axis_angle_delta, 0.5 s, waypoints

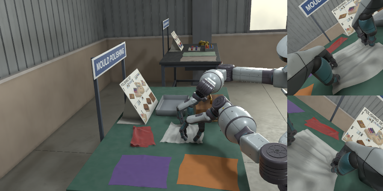R 755 -35 22, 1 -1 -100, 100 -1 1, 0, tips 21 47 155, 32 62 155, 6 60 155. L 709 158 27, 22 0 -98, -98 0 -22, 30, tips 22 -33 153, 30 -83 155, 5 -84 155. Base. Camera 627 1549 733, 22 -92 -31, -98 -21 -6

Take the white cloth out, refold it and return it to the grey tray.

right position: 0.1 0.0 -0.3; rotation: -0.29 -0.93 -0.23 0.1; thumb: 0.3 3.0 -1.2; index: -0.3 -1.6 -0.7; middle: 0.1 -0.8 -0.4
left position: 0.2 -0.1 1.4; rotation: 0.08 1.00 0.01 2.6; gripper: 3.1; thumb: -0.1 0.1 0.0; index: 0.0 0.0 0.0; middle: 0.0 0.0 0.0
base: 0.0 0.0 0.0
